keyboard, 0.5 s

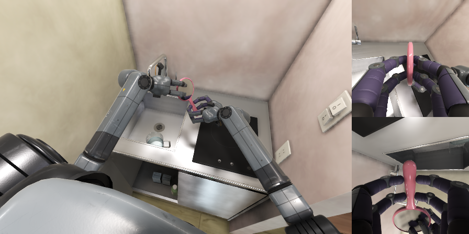R 89 662 598, -65 43 63, -65 11 -75, 23, tips 22 -22 156, 22 20 155, -22 18 156, -22 -19 156. L 28 545 606, 75 53 40, 65 -45 -61, 6, tips 22 12 175, 22 -14 175, -22 -13 175, -22 12 175. Camera 1638, 0 78 63, 100 0 0

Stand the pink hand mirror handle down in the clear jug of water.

R> z19 thumb 0 -7 1 index 0 10 1 middle 0 13 0 ring 0 -11 0 L> x6
